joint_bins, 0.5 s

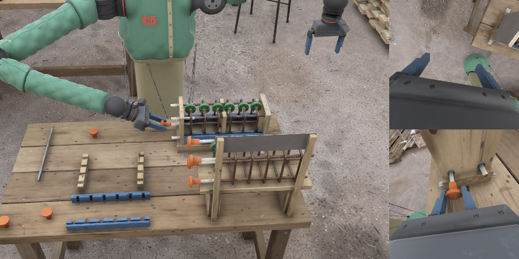R joints 81 53 -102 124 -71 21 -40, 611 -20 54, 5 87 -49, 100 -6 0, 34. L joints 12 105 0 114 108 -95 23, 556 605 330, 0 0 -100, 0 -100 0, 110. Torso joints 611. Base. Camera 1837 -66 1154, -73 10 -68, 13 99 2

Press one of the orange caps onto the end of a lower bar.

136 115 120 126 110 119 151 58 128 128 128 128 128 128 128 255 128 128 128 128
